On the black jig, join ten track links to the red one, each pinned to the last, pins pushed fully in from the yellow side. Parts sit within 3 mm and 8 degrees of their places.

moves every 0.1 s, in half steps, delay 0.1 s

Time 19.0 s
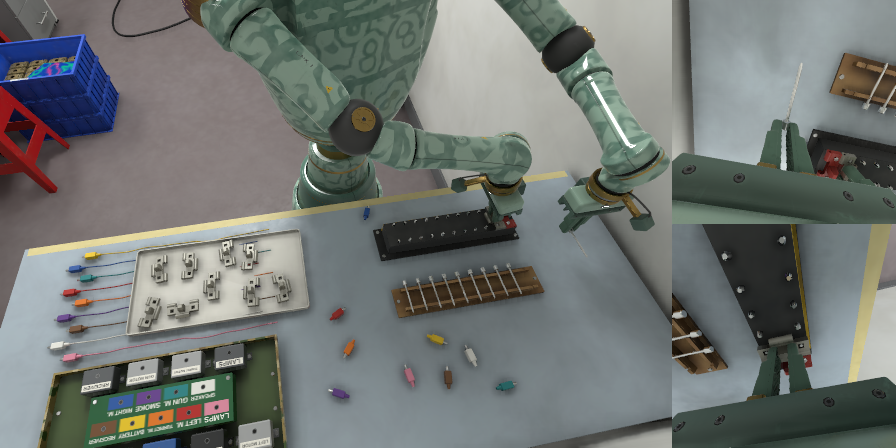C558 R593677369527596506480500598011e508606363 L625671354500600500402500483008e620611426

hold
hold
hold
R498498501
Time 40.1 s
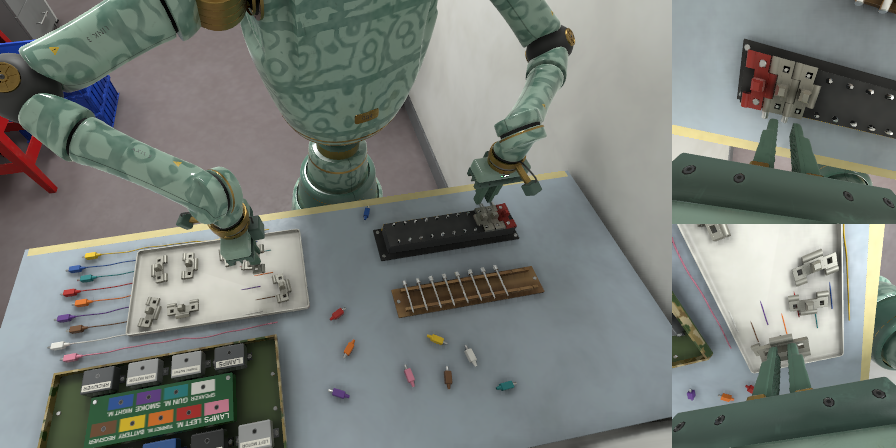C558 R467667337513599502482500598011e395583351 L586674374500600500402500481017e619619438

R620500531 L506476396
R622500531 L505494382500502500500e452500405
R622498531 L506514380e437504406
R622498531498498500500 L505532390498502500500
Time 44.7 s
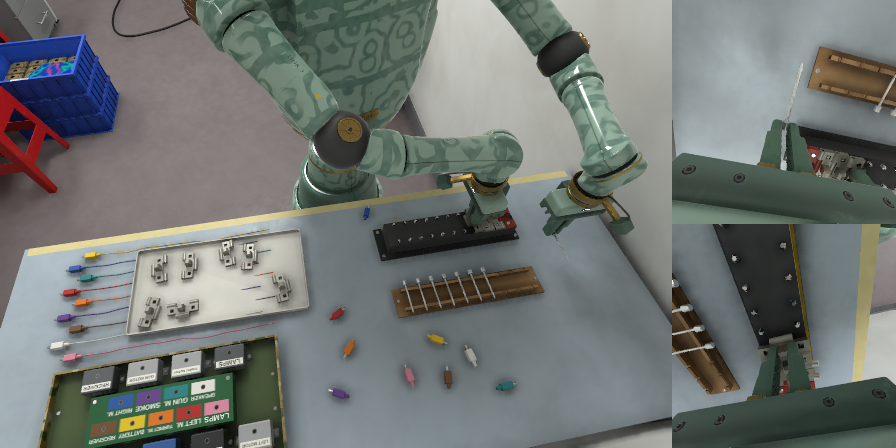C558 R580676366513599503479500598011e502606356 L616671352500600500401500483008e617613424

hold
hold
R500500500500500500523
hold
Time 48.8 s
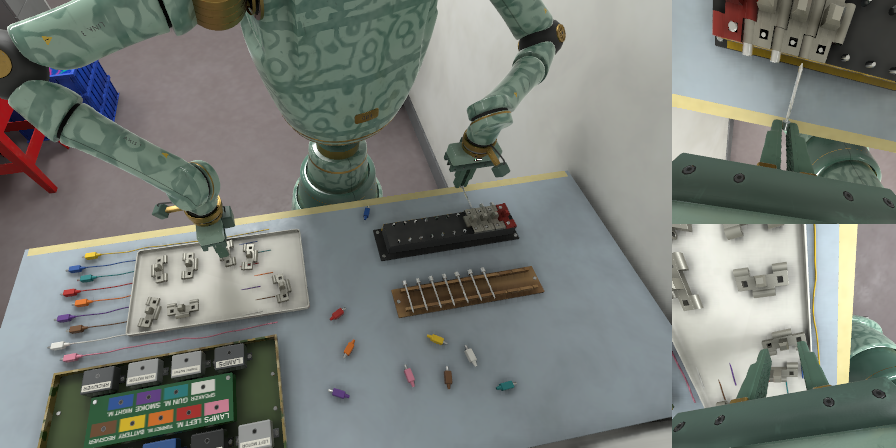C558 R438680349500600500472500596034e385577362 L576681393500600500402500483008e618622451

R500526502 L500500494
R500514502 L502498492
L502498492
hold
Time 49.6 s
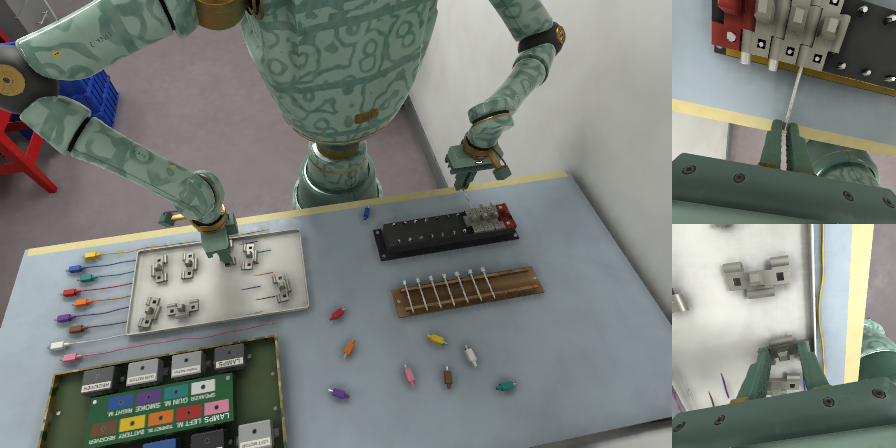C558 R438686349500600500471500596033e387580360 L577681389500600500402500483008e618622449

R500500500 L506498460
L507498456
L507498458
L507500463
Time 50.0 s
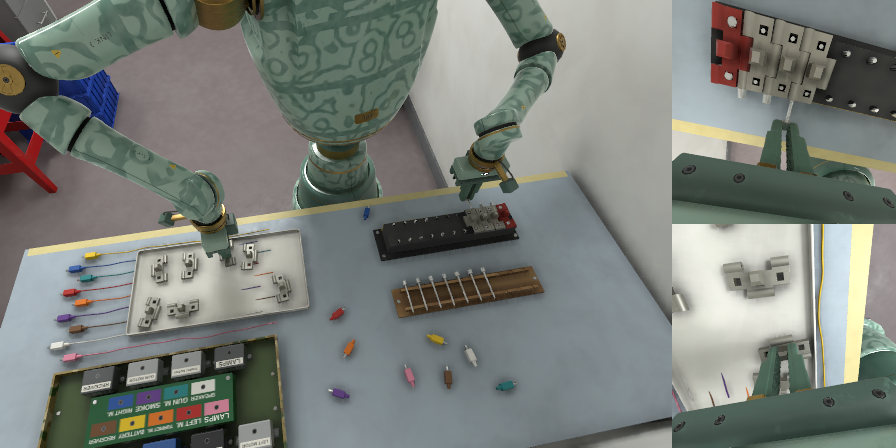C558 R438686349500600500471500596011e387580360 L578681380500600500402500483008e616623442

L505500472
L502498484e492506490
L502498492
hold
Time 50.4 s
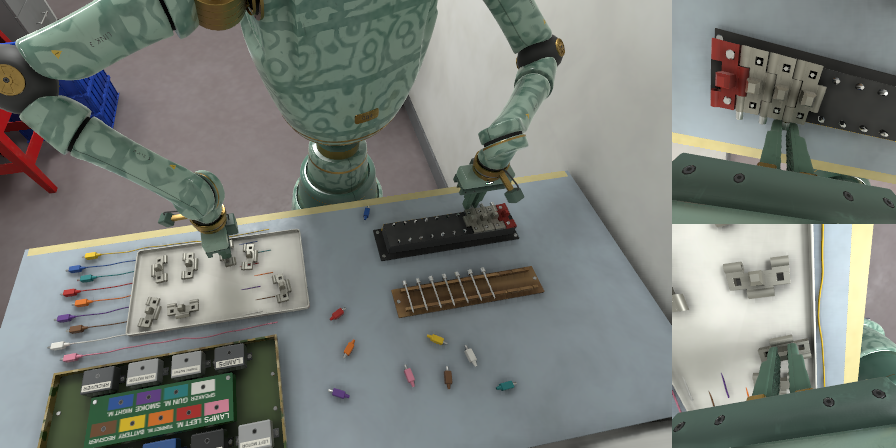C558 R438686349500600500471500596011e387580360 L579681376500600500401500483008e615623439

hold
R500478500 L500500500500500500510
R502454500 L500500500500500500509
R510428502500502500500 L500498500
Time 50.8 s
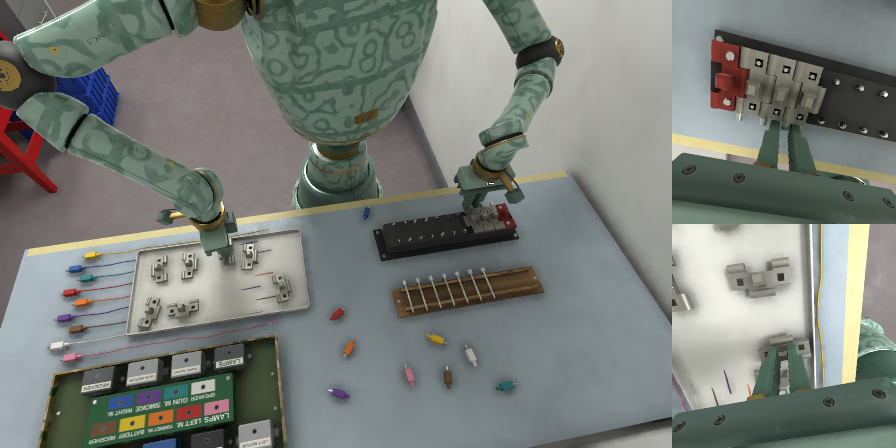C558 R438683349500600500471500596011e387579360 L579681376500600500401500483017e615623439

R526414504
R562432508500502500500
R596462510 L500496502
R615484509500504500500e567546416 L500478502
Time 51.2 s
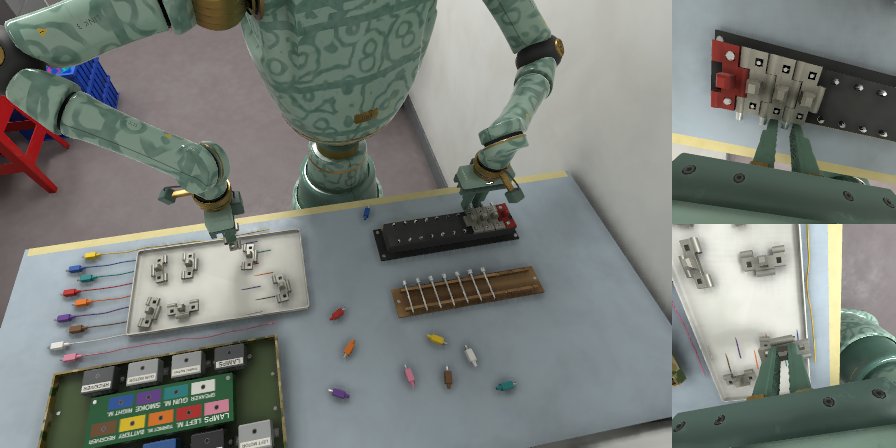C558 R450667350500600500472500596011e387578359 L579680376500600500401500483017e615623439

R621496510e587552409 L501458496
R620498514500504500500e600550414 L501454463
R618500516500504498500e608546426 L502462428
R619500512499504498500 L501476397
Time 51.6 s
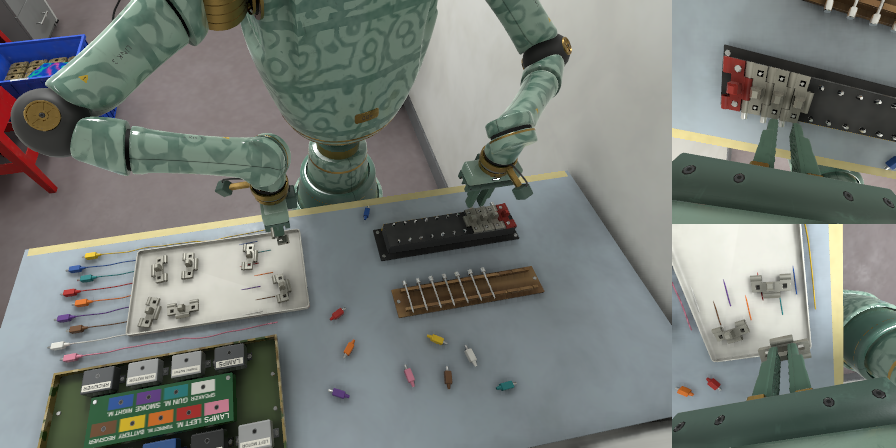C558 R476667353499600500475500597011e409589340 L579672368500600500401500483017e615620431

R619498512 L502494379
R618498514500504498500 L504512379
R618498516500504498500 L503530391
R618498516 L502556428
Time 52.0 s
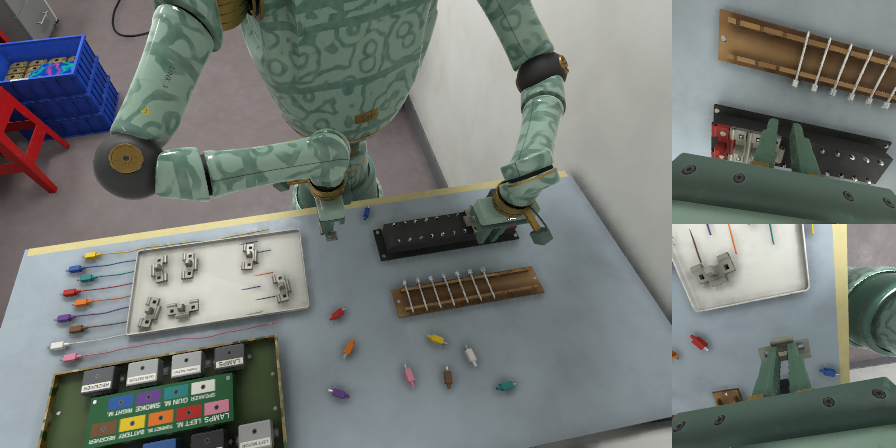C558 R502667356499600500478500598011e436596331 L580674342500600501402500483017e602618411

R618498514499502498500 L500572467
R612496514499504498500 L501564490
R602496514 L500542498
R578498510 L501520502
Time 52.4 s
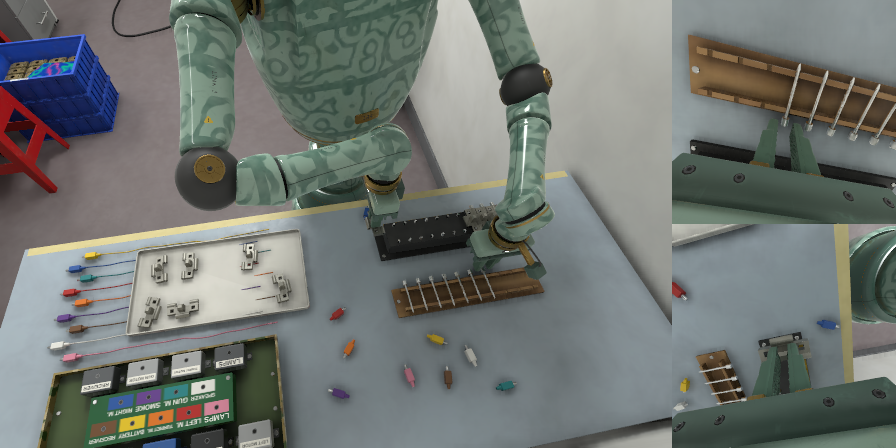C558 R526667359500600500480500598011e460600331 L580687338500600501401500483017e596620407

R552498505500500500500 L500508502
R526498503
hold
hold
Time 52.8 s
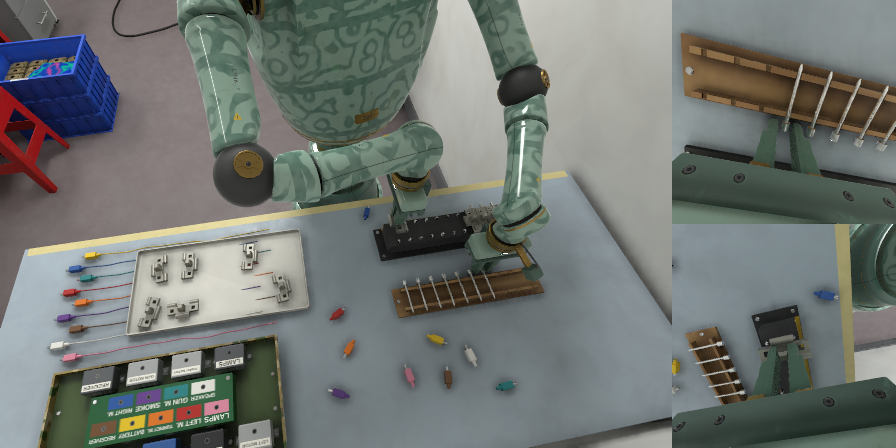C558 R534667360499600500480500598011e468600333 L580688338500600500401500483017e595620407

L500498502
hold
L500500502500500500483
hold
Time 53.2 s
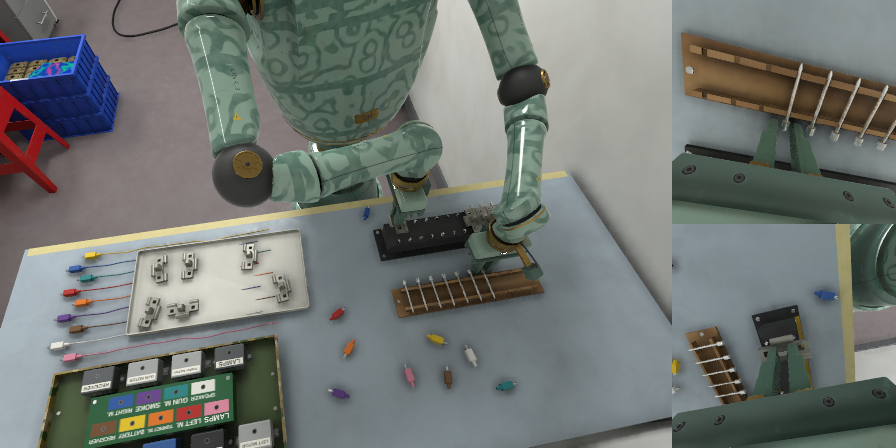C558 R533667360500600500480500598011e467600333 L580688338500600500401500483008e596620408

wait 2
L500496500
L500484500
L504468501
L519450507
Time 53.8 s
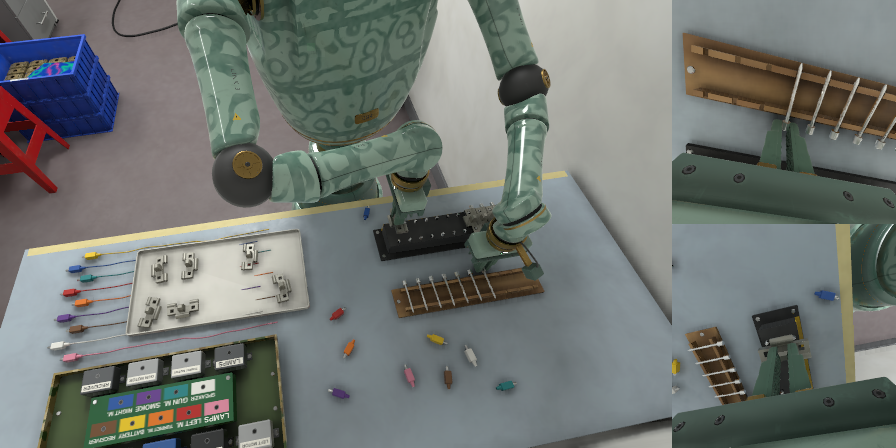C558 R533667360500600500480500598011e467600333 L580686338500600500401500483008e597620408

R504498501 L538440514
R520500503 L568450524
R542500507 L593468532
R572500510 L600478536
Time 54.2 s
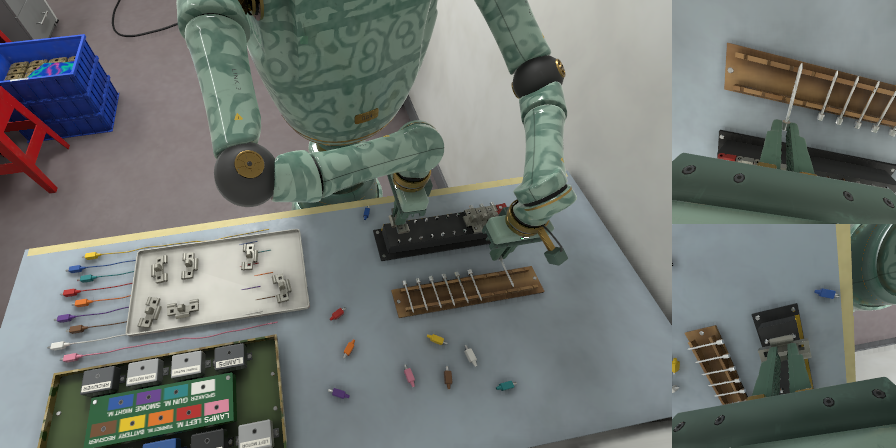C558 R536667360499600500480500598011e472600334 L591675342501600500401500483008e608616414

R592498513 L592482534
R602498514 L572486525
R606500515e592502552 L547490516
R600504513e586504561 L523494508
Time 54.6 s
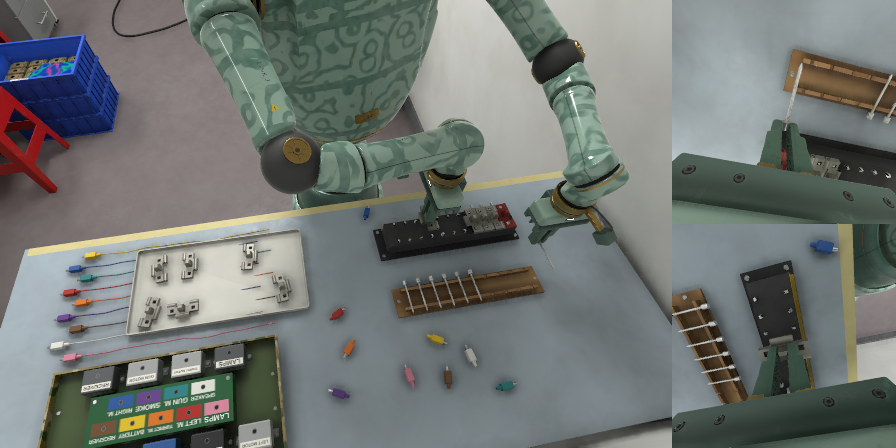C558 R557667363499600500480500598011e491600343 L609672348500600500401500483008e615613420

R586512512
R558520509
R528526505
R508518500
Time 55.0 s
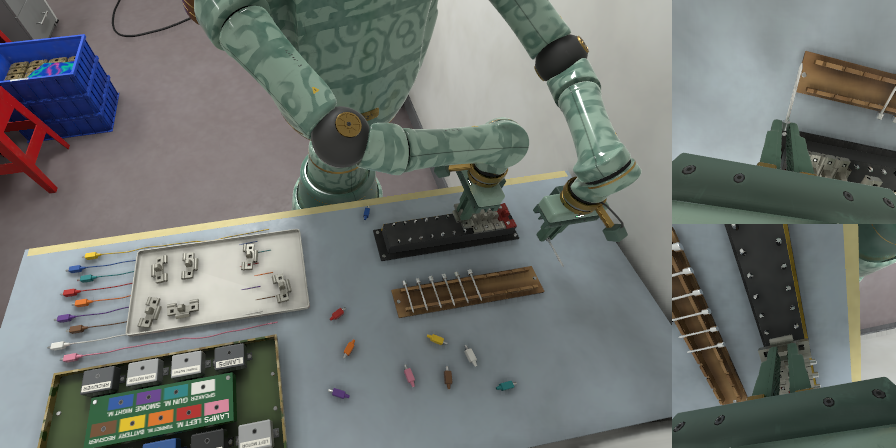C558 R573671365499600500480500598011e503601354 L611671348500600500401500483008e615613421

hold
R500498500
L500498502
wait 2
R498506501500498500500
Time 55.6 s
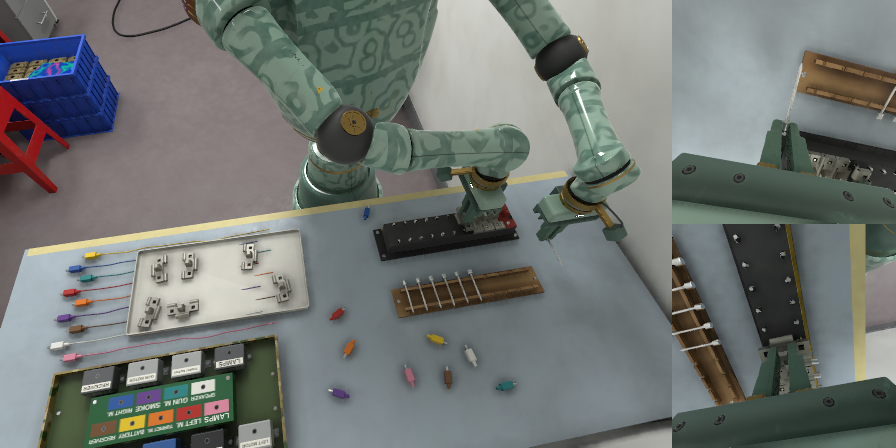C558 R573672365500600500480500598011e504602354 L611671348500600500401500483008e615613421

R498514501
R500516502
R500514502
R498512500
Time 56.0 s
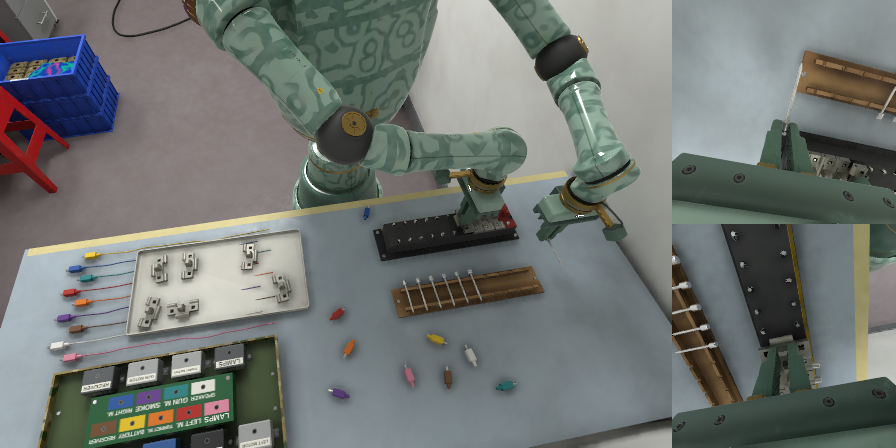C558 R573676365499600500479500598011e504603356 L611671348500600500401500483008e615613421

R500510500
hold
hold
R498502500500500500523
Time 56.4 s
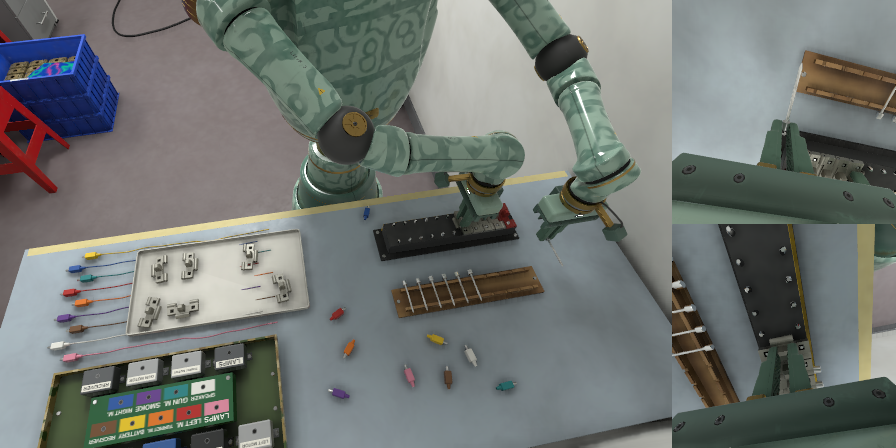C558 R573677365499600500479500598011e504604356 L611671348500600500401500483008e615613421

hold
hold
R500498502
R500496502
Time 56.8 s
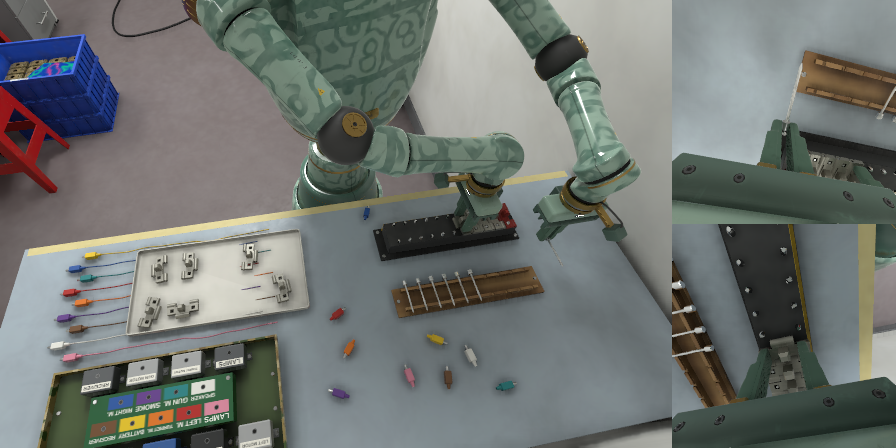C558 R573677365499600500479500598034e504604356 L611671348500600500401500483008e615613421

R494478499
R483460494
R453458484500506500500
R420468473500516500500 L495500503
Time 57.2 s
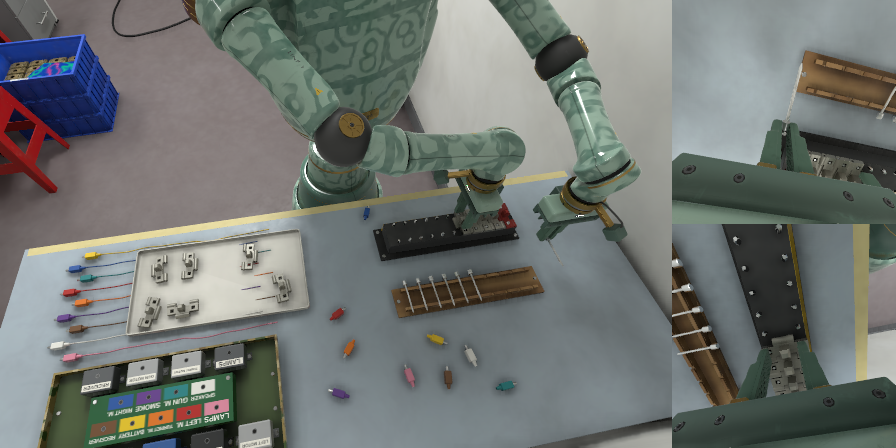C558 R570672364500600500480500598034e499601349 L611671348500600500401500483008e615613421

R402482465500542502500e412494432 L482500514
R398494464500568502500e411502446 L465500530
R401500467501582504500e412502457 L446500550e508518541
R404502471503590505500e413504468 L427500566e508520550
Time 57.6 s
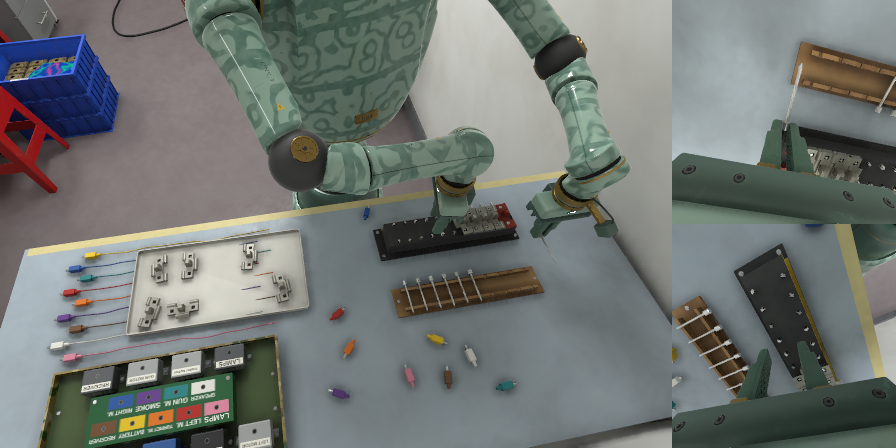C558 R549669356499600500517500599034e479601337 L606671353501600500402500483008e617615426

R408502472503592505500e411514477 L417502574
R408502470501592504500e407510483 L412502577
R408502470503592503500e406506488 L412502579
R410500471503590503500 L414504579
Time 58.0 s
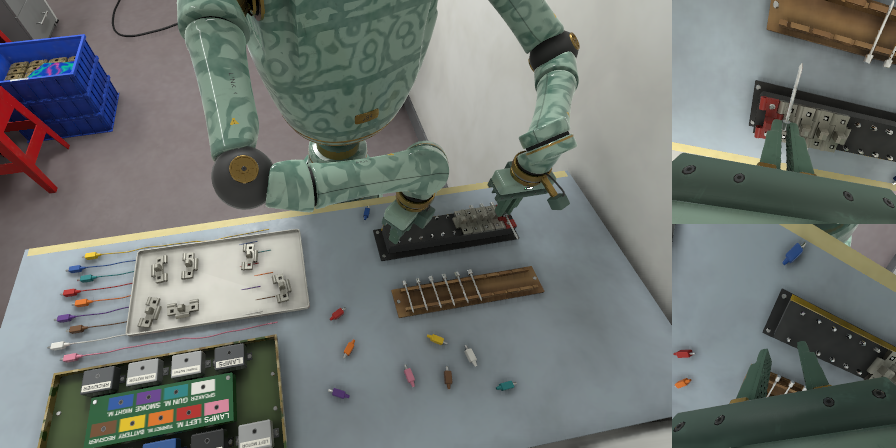C558 R530669350497600504576500565034e458603333 L588672369501600499401500483008e618619436

R410502471503590503500 L417508582
R410502471504590501500 L427514583
R410502471504592501500 L451526570
R412502471504592501500 L476536552
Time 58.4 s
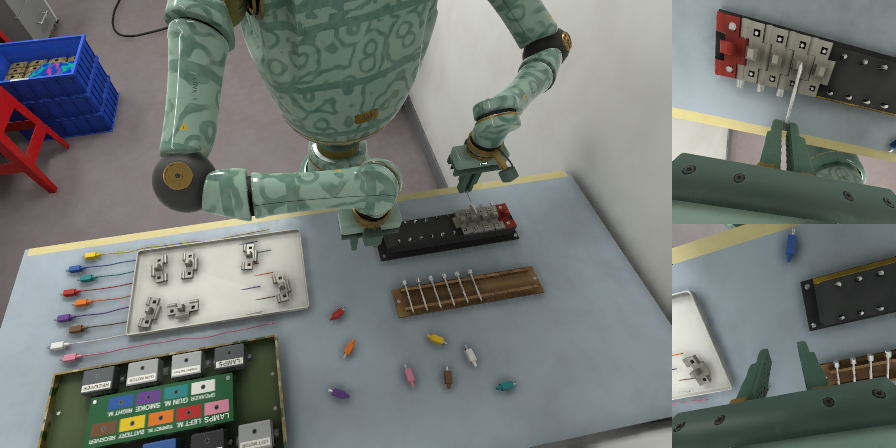C558 R510669343500600509600500501034e435606336 L571674387500600500401500483008e617622444

R415502470502590499500 L493536527
R413502469502590499500 L498530508
R413500469502590499500 L500516500
R413502468502588499500 L500504500
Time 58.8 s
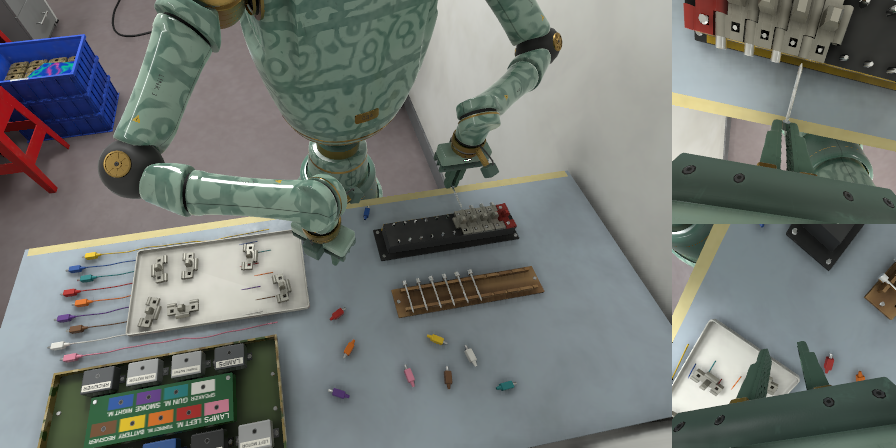C558 R491669336507599509577500437034e414605345 L569681391500600500402500483008e616624447

R413514468500578498500
R419528471500562498500
R445538480500536498500
R473540491500514500500
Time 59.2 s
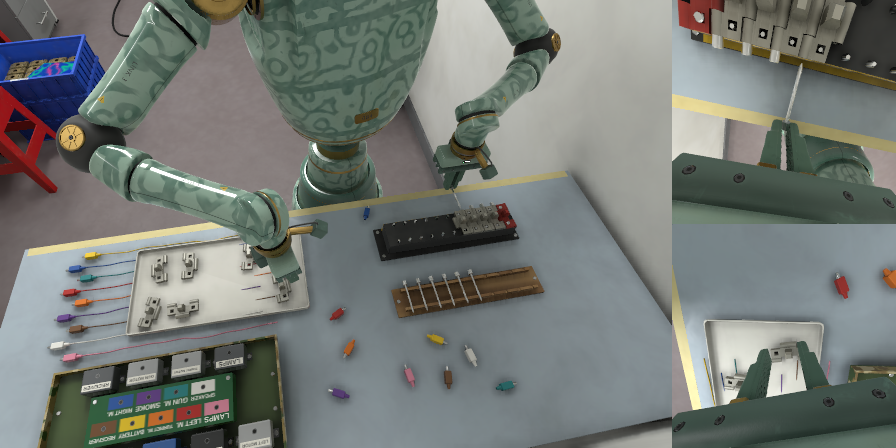C558 R474674329513599505534500406034e401603353 L569681391500600500402500483008e616624448

R492526498
hold
hold
hold
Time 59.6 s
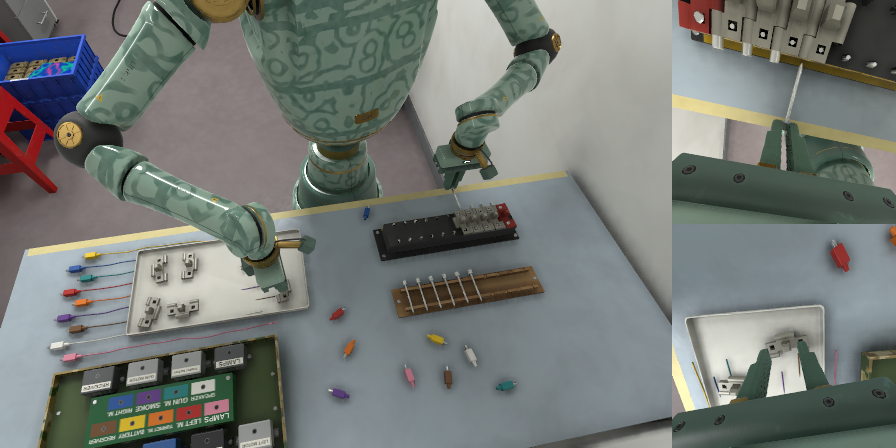C558 R472678328513599505532500405034e401604354 L570681391500600500402500483008e616624447

hold
R500518498
R499534496 L500498498
R499536498 L501498496e496506501
R500528500498500500500 L501500494
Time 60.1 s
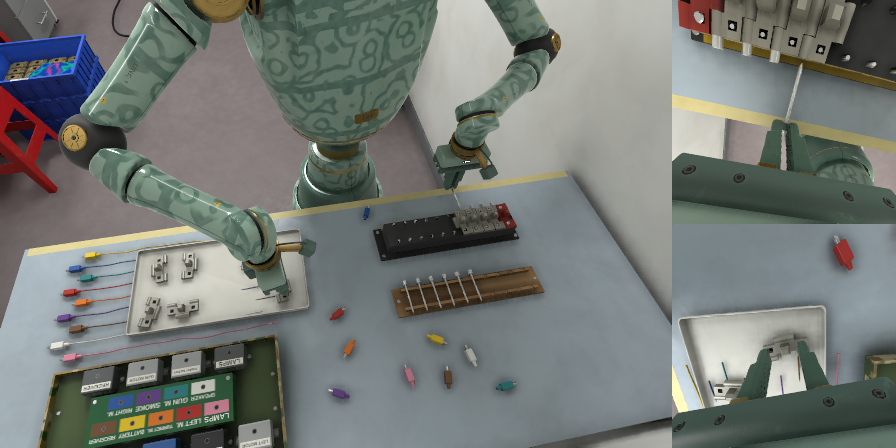C558 R472683328513599505532501405034e403607354 L570681391500600500402500483008e615624447

R500514502 L501500494
L502498492
hold
R500500500
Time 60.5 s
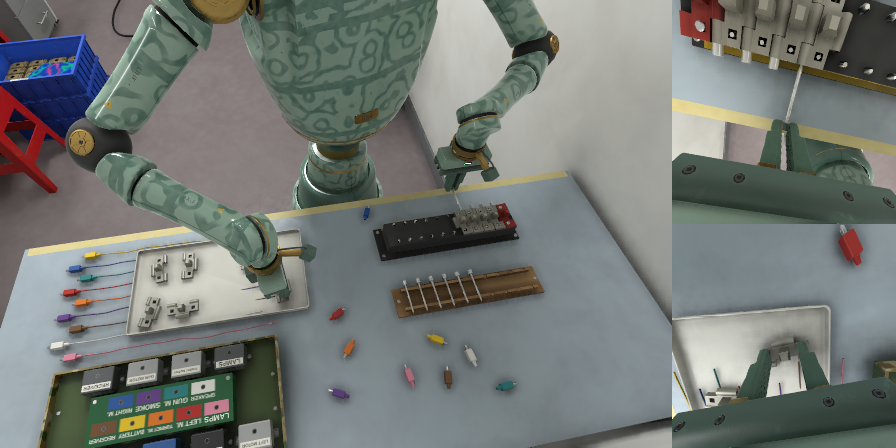C558 R472686328513599504532500405034e403608355 L570681390500600500401500483008e615625447

hold
hold
R500498500500500500466 L502500484
L506500468
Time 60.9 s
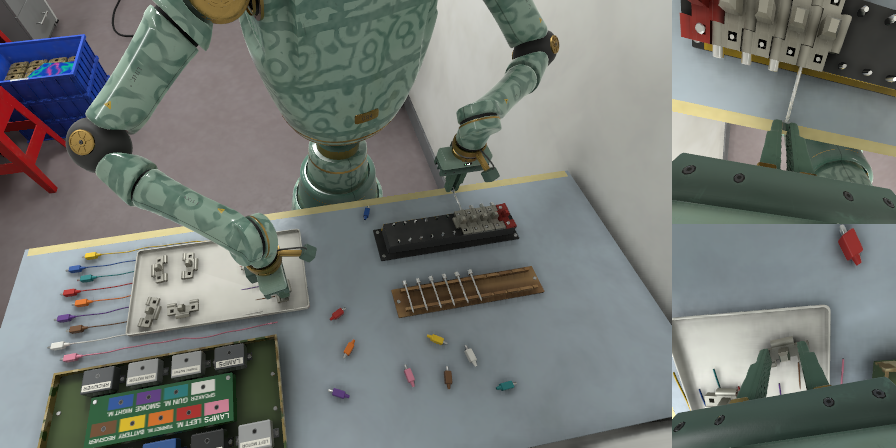C558 R472686328513599504532500405023e403608355 L570681388500600500402500483008e615625446

L507498458
L507498458
L507498458
L507498463
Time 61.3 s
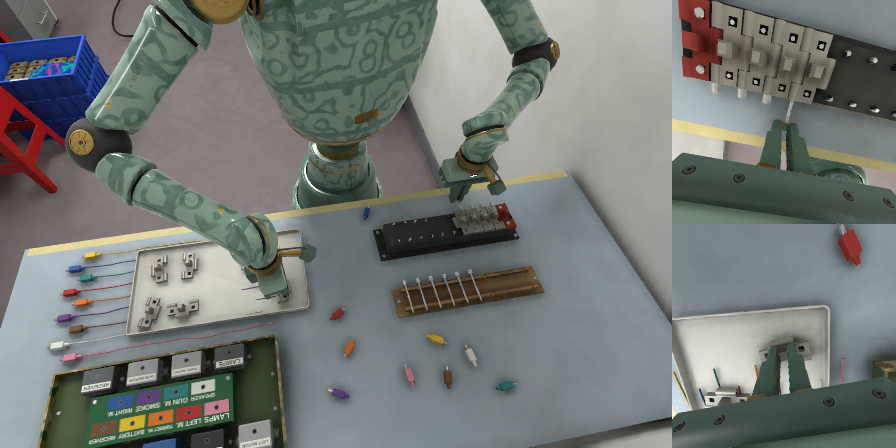C558 R472686328513599504532500405011e403608355 L572681379500600500401500483008e613625439

L505498472
R500500502 L504500483
hold
hold
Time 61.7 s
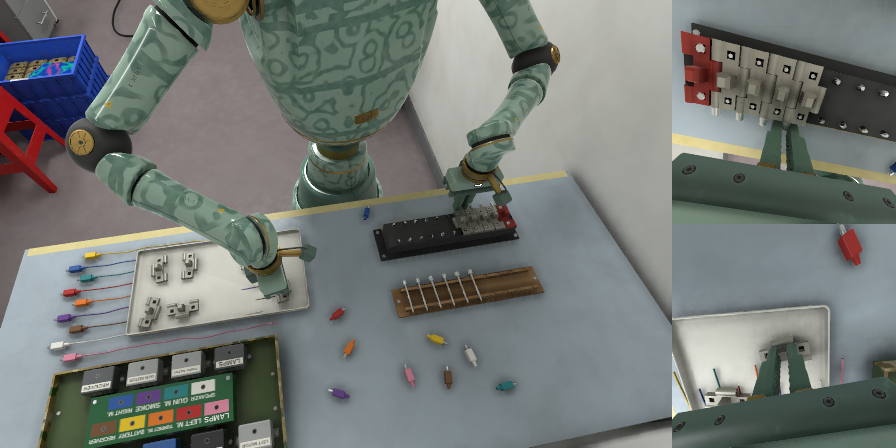C558 R472686328513599504532500405011e403608355 L573681375500600500401500483008e612625436

L500498500
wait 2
R500476500 L500500500500500500510
R502448500500496500500 L500500500500500500509
R511426505500478500500
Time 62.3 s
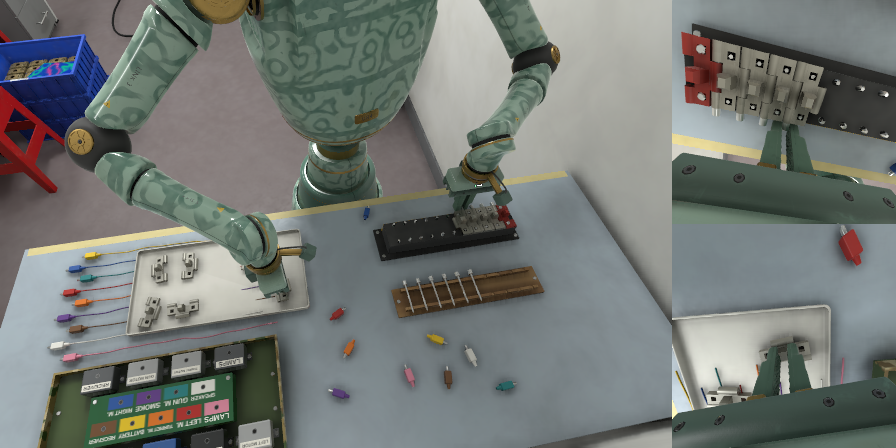C558 R472682328513599504532499405011e402605354 L573681375500600500401500483018e612625436

R520418511502454500500
R534438519502426500500
R547466524502408499500 L500496502
R553486526502400500500 L500476502
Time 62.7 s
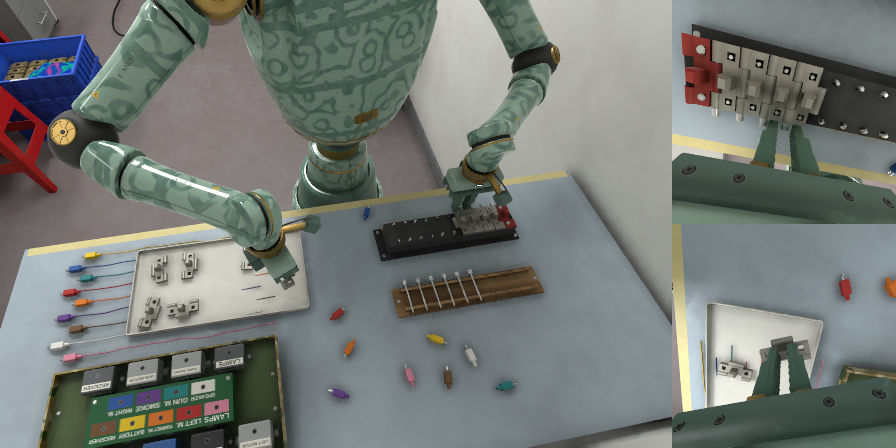C558 R477668331510599509569500427011e406601348 L573681375500600500401500483017e612625436

R553494526502400500500 L499456498
R555498526502398500500 L499454465
R553498526500400500500 L500462426
R554498524500398500500 L500476397e463490418
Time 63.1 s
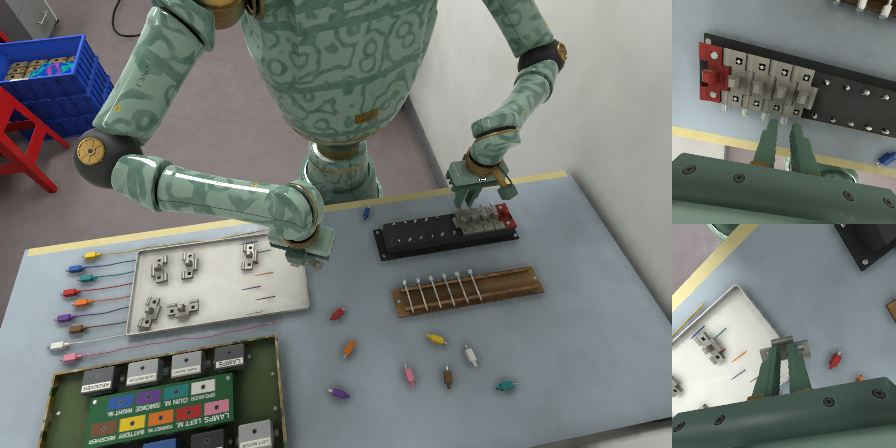C558 R488667336502599514599500486011e416602341 L573674372500600500401500483017e613622432

R554498524502398500500 L499492382e446494414
R554498524502400500500 L500512380
R554498524500400498500 L500532388
R554498524500400498500 L500554426
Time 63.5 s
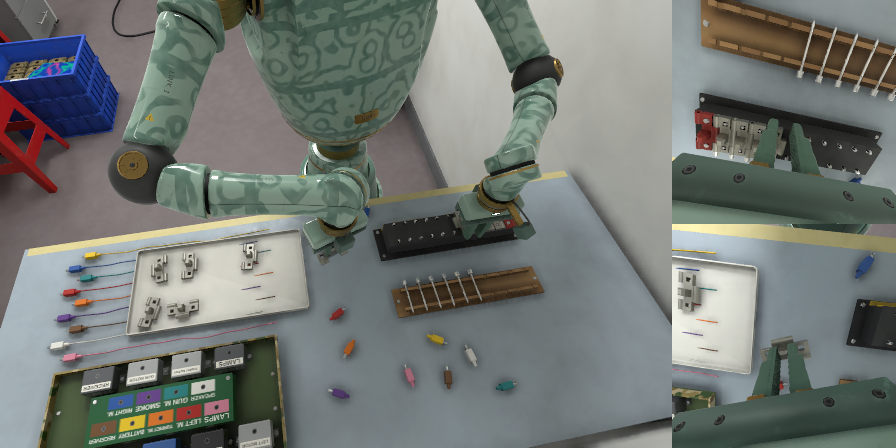C558 R501667342490599510574500567011e437599332 L573673344500600501401500483017e598619408

R556498523502400500500 L500570467
R560496526501398502500 L500564492
R562496524500404500500 L500542498
R556498523500432500500 L500522500
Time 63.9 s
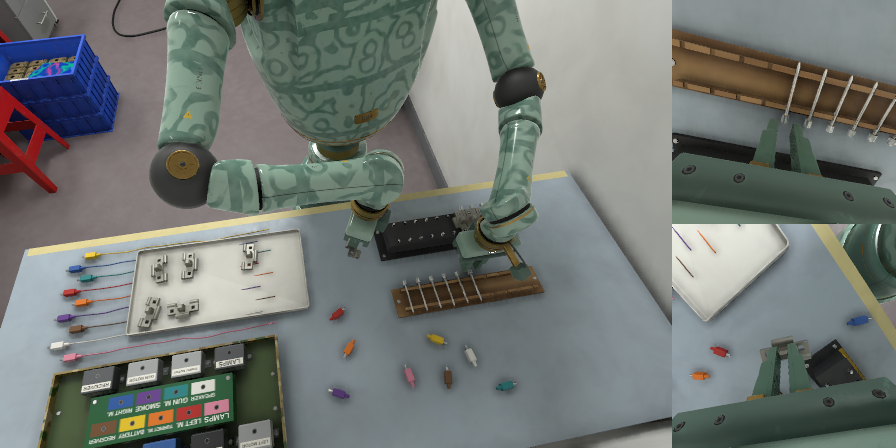C558 R513667347485599501507500600011e455594329 L573686337500600501401500483017e592621405

R546498522500462500500
R528498513500484498500 L500500502
hold
hold
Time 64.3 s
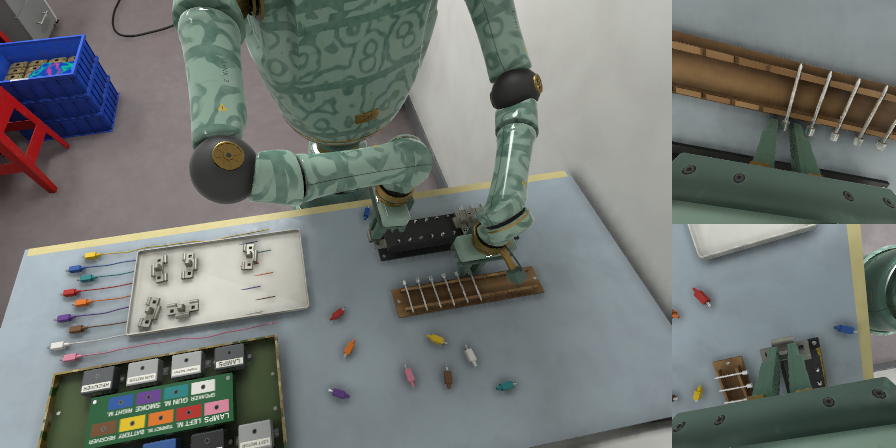C558 R521667351486599497481500598011e463593329 L573688337500600500401500483017e591621405

R498498501500500500500
R500498502 L500500502500500500483
hold
hold
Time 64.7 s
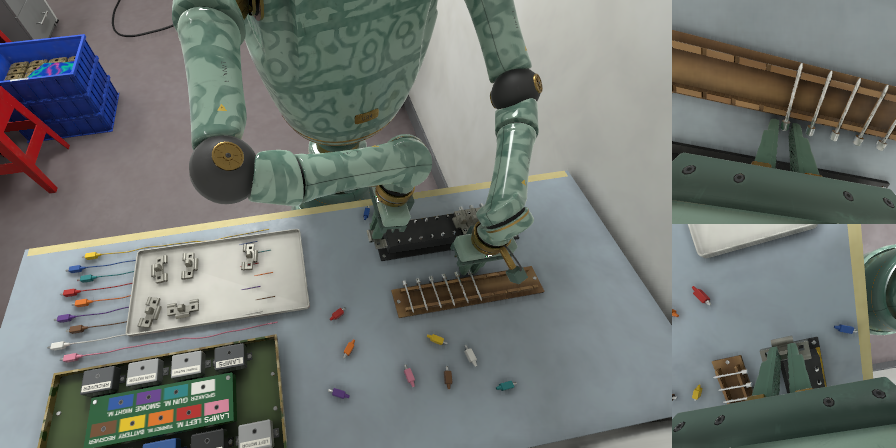C558 R521667351486599497480500598011e463593329 L573688337500600500401500483008e592621406

hold
L500496500
L500484500
R503498503 L504468501
R523498508 L517450504
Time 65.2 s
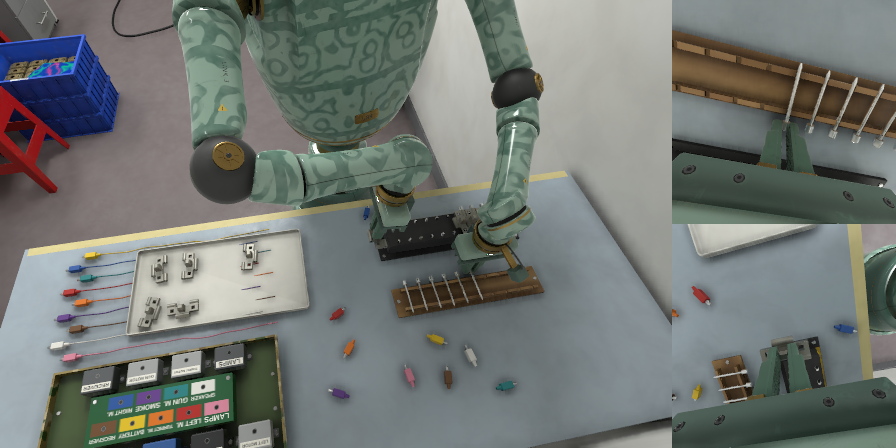C558 R521667351486599497480500598011e463593329 L573684337500600500401500483008e593620406

R548500514 L539440508
R577500522 L571452514
R602500528 L596470518
R613498533 L604478520
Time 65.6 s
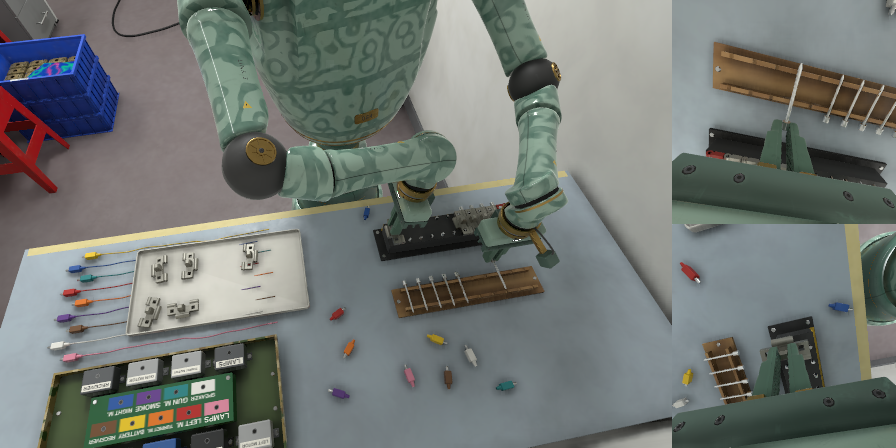C558 R537667355485599497480500598011e479594334 L587675339500600500401500483008e603617410

R615498534499498498500 L596480518
R609500532 L571484512
R600504528 L547490508
R569514520 L523494506
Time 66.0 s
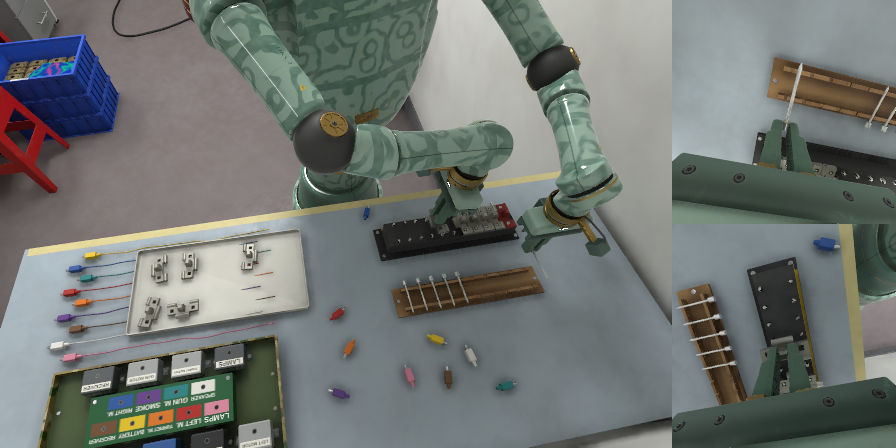C558 R561668362485599497480500598011e501594347 L604671342500600500401500483008e610614414

R539522510
R516516504
L498500500
R500498500500500500500
